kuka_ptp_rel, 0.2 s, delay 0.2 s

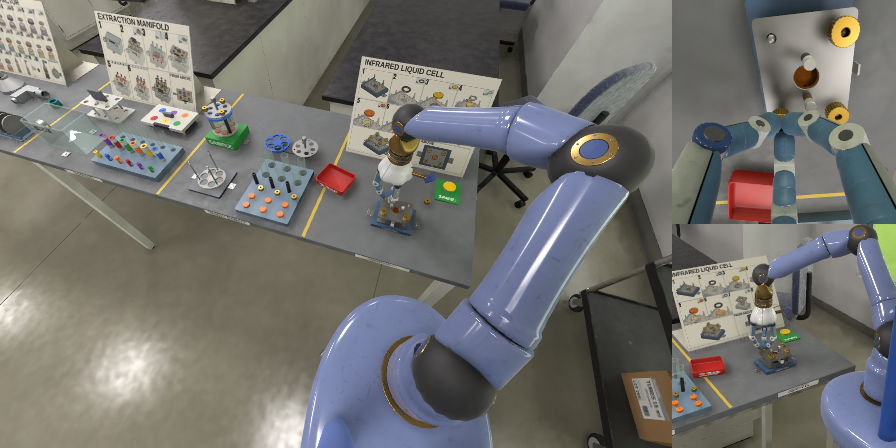R joints 32 50 65 101 -50 63 -87, 516 102 78, -1 1 -100, -73 68 2, 4, tips 0 -11 147, 8 2 146, -9 6 147. Torso joints 528. Base. Camera 7 164 702, 52 10 -85, 18 -98 0

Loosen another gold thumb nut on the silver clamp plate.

PTP_REL {A1 0.74, A2 1.15, A3 2.09, A4 -0.54, A5 -0.86, A6 2.29, A7 -13.11}
GRIP(12.5)
SET_index({index_x 0.0, index_y 1.5, index_z 0.2})
